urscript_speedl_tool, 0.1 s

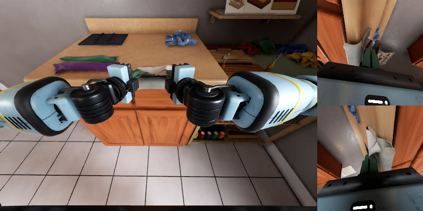R 41 217 347, -27 22 94, 1 97 -22, 2. L -79 218 354, 32 20 93, 1 -98 21, 2. Base. Head 0 49. Camera 1156, 0 75 66, 100 0 0

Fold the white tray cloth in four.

speedl(in_tool([-0.002, 0.021, -0.008, 0.00, 0.00, 0.00]), a=5) # right
rq_move(253) # right
speedl(in_tool([-0.001, -0.025, -0.003, 0.00, 0.00, 0.00]), a=5) # left
rq_move(254) # left
set_base([0.000, 0.000, 0.00])
set_head([0.00, 0.00])
